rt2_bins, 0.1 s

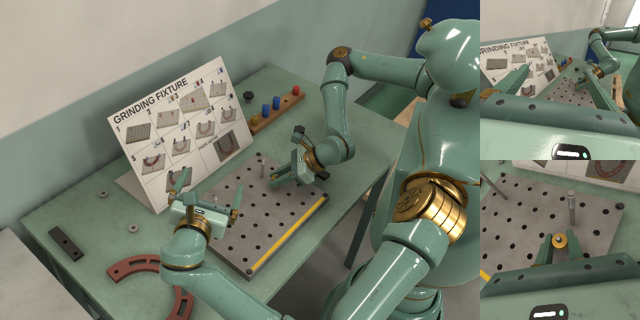R 444 25 51, 70 26 -66, 35 -94 0, 25. L 495 309 283, 23 -97 -7, -96 -22 -16, 110. Base. Camera 192 858 960, 29 -66 -70, -90 -43 3

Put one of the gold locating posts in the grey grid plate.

0 128 128 127 128 128 128 253 128 128 128 128 128 128 0 128 128 128
